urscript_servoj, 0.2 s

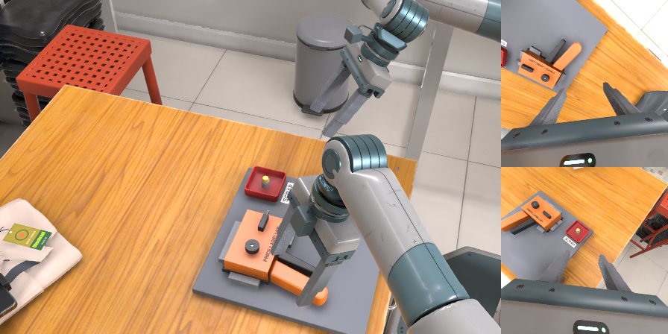R joints 90 13 -68 125 -110 98 70, 514 79 158, 44 32 -84, 58 -81 0, 70. L joints -20 102 43 129 -84 96 -89, 445 471 171, 25 15 -95, -70 71 -7, 90. Torso joints 518. Camera 283 1009 1006, 27 -63 -72, -93 -38 -2
servoj([1.5696, 0.2344, -1.1849, 2.1812, -1.9190, 1.7187, 1.2270]) # right
rq_move(115) # right
servoj([-0.3460, 1.7874, 0.7452, 2.2526, -1.4619, 1.6676, -1.5602]) # left
rq_move(75) # left
set_torso([0.518])

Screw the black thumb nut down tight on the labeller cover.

servoj([-0.3418, 1.7854, 0.7443, 2.2556, -1.4634, 1.6754, -1.5565]) # left
